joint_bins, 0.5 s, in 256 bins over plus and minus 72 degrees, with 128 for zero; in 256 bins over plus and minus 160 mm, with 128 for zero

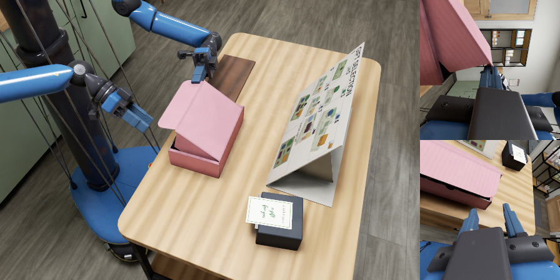R joints -47 -40 122 -52 -53 35, 338 -145 145, 83 -4 -56, 29 -82 48, 51. L joints 13 -4 75 90 -94 -29, 411 63 154, 16 -99 3, -19 0 98, 2. Torso joints 845. Base. Camera 776 -691 880, -25 58 -77, 93 37 -2

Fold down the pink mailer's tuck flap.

139 150 141 173 88 38 138 127 134 114 132 124 79 8 128 128 128 128
